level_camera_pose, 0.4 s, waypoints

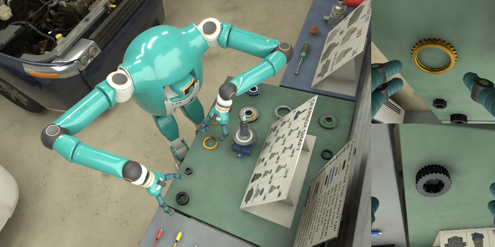R -245 1043 420, 45 89 -5, 28 -9 96, 126, tips 0 -73 146, 12 73 147, -12 73 146. L -79 1051 686, -37 89 -25, 68 8 -73, 70, tips 0 44 145, 12 -43 147, -12 -43 147. Base. Camera 1907, -15 80 58, 98 19 0
R439761355545589495528491596126t500500500i500500500m500500500 L480763421463589475568508427070t500500500i500500500m500500500 B500500500

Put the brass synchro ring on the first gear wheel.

R439761355545589495527491596126t500501501 L477772418463589475568508427070i500500499m500500499
